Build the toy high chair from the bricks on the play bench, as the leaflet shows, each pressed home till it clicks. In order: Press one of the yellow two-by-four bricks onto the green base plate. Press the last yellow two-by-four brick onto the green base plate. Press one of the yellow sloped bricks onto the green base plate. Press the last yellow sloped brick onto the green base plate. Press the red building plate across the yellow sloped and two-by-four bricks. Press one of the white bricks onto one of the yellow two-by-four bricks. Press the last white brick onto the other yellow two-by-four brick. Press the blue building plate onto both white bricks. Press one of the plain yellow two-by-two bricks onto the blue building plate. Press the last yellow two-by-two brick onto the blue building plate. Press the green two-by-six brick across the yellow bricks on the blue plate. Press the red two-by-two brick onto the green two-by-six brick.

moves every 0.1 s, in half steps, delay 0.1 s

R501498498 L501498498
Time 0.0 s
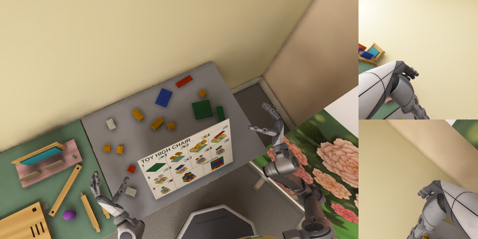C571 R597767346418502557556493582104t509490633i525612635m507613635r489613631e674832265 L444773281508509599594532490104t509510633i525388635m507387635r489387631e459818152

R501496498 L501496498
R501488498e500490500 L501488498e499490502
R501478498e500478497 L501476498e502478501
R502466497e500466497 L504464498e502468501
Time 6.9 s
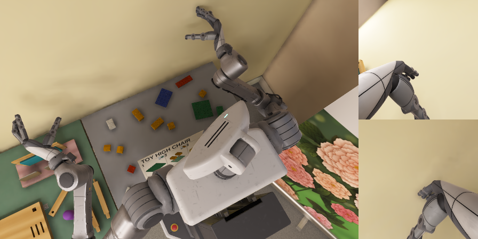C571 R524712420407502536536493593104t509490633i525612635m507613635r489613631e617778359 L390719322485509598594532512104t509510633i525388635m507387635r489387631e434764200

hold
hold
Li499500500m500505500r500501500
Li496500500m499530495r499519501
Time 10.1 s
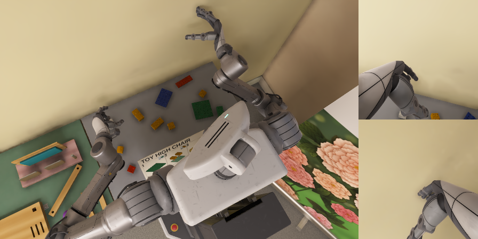C571 R524712420407503536536493593104t509490633i525612635m507613635r489613631e617778359 L440788352539571558578508438051t511495634i516402636m507453580r489456571e410756224

L556582539477520509500e493522587
L551580535481518511500e503526578
L544570528486514509500e512528561
L531552518493508504500
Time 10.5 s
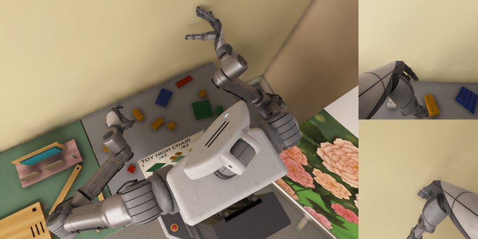C571 R524712420407503536536493593104t509490633i525612635m507613635r489613631e617778359 L451806360542582540567502426051t511495634i516402636m507453580r489456571e410761241

L518534509
L508518504
L503508500498500501500
L503502500
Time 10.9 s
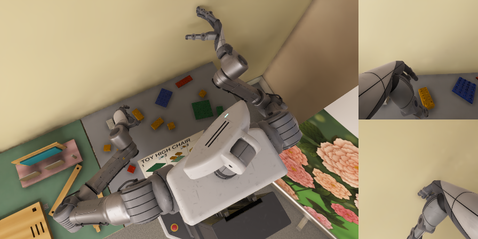C571 R524712420407502536536493593104t509490633i525612635m507613635r489613631e618778359 L456815363542584536565500424051t511495634i516402636m507453580r489456571e413766246

hold
hold
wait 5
L502496496
hold
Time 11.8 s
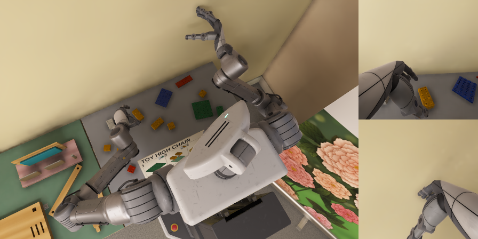C571 R524712420407502536536493593104t509490633i525612635m507613635r489613631e618778359 L456815363541584535565500424051t511495634i516402636m507453580r489456571e413766246

L502498499
hold
hold
L504510505
L508522509500498500500
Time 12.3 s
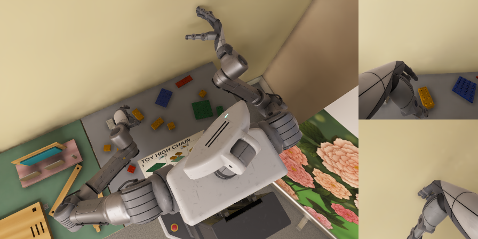C571 R524712420407502536536493593104t509490633i525612635m507613635r489613631e618778359 L456815363541584535565500424051t511495634i516402636m507453580r489456571e413766246

L512534514
L514538514500496500500
L513534512
L512526508e515516511
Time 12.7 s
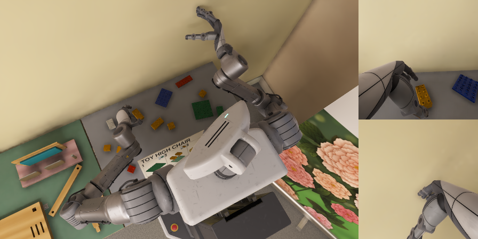C571 R524712420407502536536493593104t509490633i525612635m507613635r489613631e618778359 L458821366541584536566500425051t511495634i516402636m507453580r489456571e418771248

L507516505
L504508502
hold
hold
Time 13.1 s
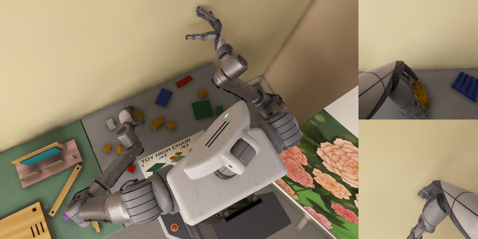C571 R524712420407502536536493593104t509490633i525612635m507613635r489613631e618778359 L460826367541584536566500425051t511495634i516402636m507453580r489456571e420773250

hold
Li500502500
Lt501498500i500505500
hold
Li500505500
Lt501497500i500505500
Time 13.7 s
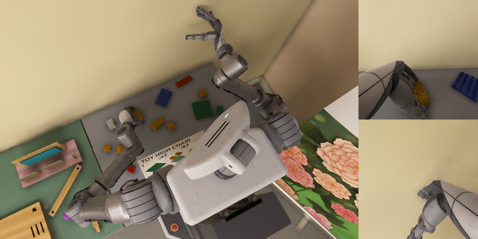C571 R524712420407502536536493593104t509490633i525612635m507613635r489613631e618778359 L460826367541584536566500425048t511494634i517407636m507453580r489456571e420773250

Li500505500
Li500505500
Lt501498500i500505500
Li500505500
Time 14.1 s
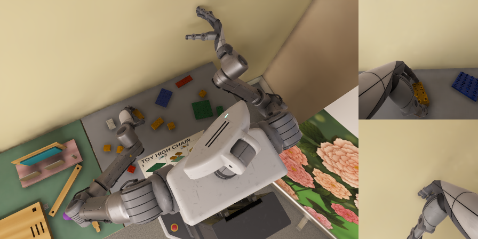C571 R524712420407502536536493593104t509490633i525612635m507613635r489613631e618778359 L460826367541584536566500425042t512491634i517412636m507453580r489456571e420773250

Lt500490500i500511499m500500499r500500499
Lt501473497i502525495m500500497r500500497
Lt503458491i504538488m500500496
Lt503458491i505538488r500500497
Lt503457490i506540487m500500497r500500497
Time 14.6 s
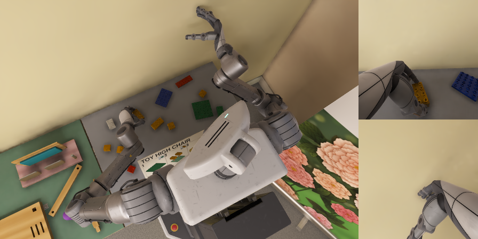C571 R524712420407502536536493593104t509490633i525612635m507613635r489613631e618778359 L460826367541584536566500425039t512489634i515416635m507453577r489456569e420773250

Lt503457490m500500497r500500497
Lt503457489m500500497r500499497
Lt503457489m500500497r500499497
L502488499t502458490i507541487m500500497r500499497
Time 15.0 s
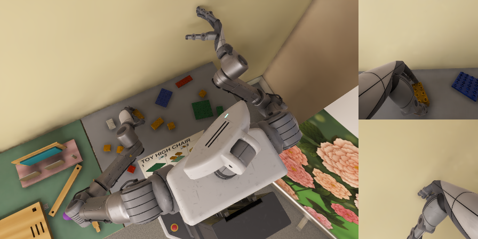C571 R524712420407502536536493593104t509490633i525612635m507613635r489613631e618778359 L460826367541584536566500425038t512489634i514416635m507453573r489456565e420773250

L506466500t502458490m500500497r500499497
L514438507501504502500t502458490m500499497
L527414514500516500500t502458490r500499498e459462538
L538400520500526500500t502458490r500499499e444444555
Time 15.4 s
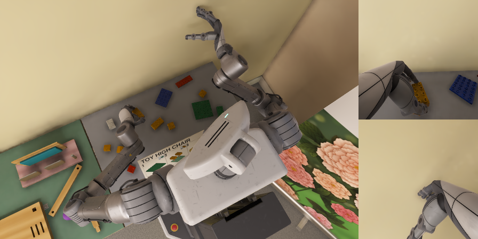C571 R524712420407502536536493593104t509490633i525612635m507613635r489613631e618778359 L461819368541584536566500425039t512489634i514416635m507452569r489455561e418772251

L543396524500534500500t502458490m500499499e442432568
L546398527500538500500t501458490e444426573
L549400527499540498500t501458490e448420578
L548404525499540498500t501458489e454416578
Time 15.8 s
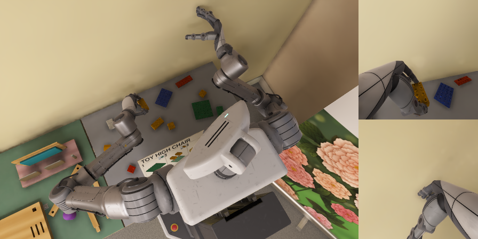C571 R524712420407502536536493593104t509490633i525612635m507613635r489613631e618778359 L469799372547584526548501412039t512489634i515416635m507451568r489454560e407759264

L546408524500540500500t501458489e461412578
L545412525500540500500t501458489
L543416524500542500500t501458490
L545418522499542498500t500458490
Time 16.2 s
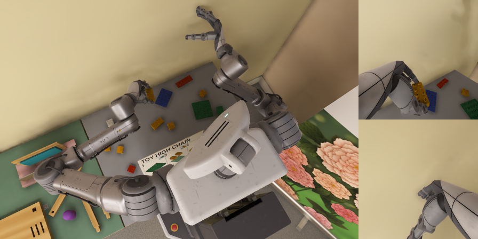C571 R524712420407502536536493593104t509490633i525612635m507613635r489613631e617778359 L479780377552584512521500402039t512489634i515416635m507451568r489454560e399742279

L549422521499540498500t500458490
L556430520502540499500t500458490
L567444517502540499500t500458490
L573462512500540500500t500458490
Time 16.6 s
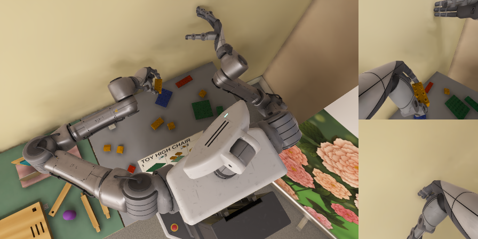C571 R524712420407502536536493593104t509490633i525612635m507613635r489613631e618778359 L489765381554584496492500400039t512489634i515416635m507451568r489454560e397724294

L579486504500540500500t500458490e532454578
L580510498500540500500t500458490e538474573
L574532492500540500500t500458490e540488566
L568548487500540500500t500458489
